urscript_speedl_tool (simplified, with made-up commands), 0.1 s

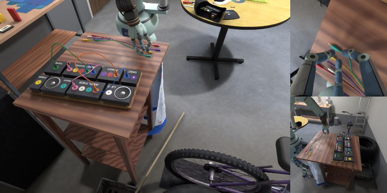R -32 562 788, 26 96 -8, -91 28 30, 21, tips 0 -19 147, 16 9 147, -16 9 147. Base. Camera 1478, -4 77 63, 100 5 0

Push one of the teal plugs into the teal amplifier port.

speedl(in_tool([-0.001, -0.041, 0.056, 0.00, 0.00, 0.00]), a=5)
rq_move(217)
set_thumb([0.000, 0.000, 0.000])
set_index([0.000, 0.000, 0.000])
set_middle([0.000, 0.000, 0.000])
set_base([0.000, 0.000, 0.00])
